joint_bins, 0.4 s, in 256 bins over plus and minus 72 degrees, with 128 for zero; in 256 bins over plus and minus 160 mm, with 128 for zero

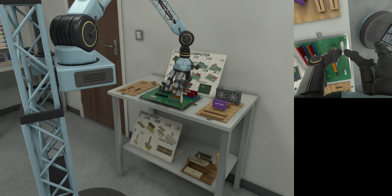R joints -44 53 -41 113 53 40 133, 629 121 133, -6 -2 -100, -96 -27 7, 2, tips 0 -14 175, 30 95 176, 0 11 177, -30 96 176. Torso joints 646. Base. Camera -48 -911 570, 37 85 -38, 91 -41 -2

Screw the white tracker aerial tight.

127 129 126 128 131 130 141 0 128 128 128 128 128 128 128 128 128 128 128 128 128 128 128 128
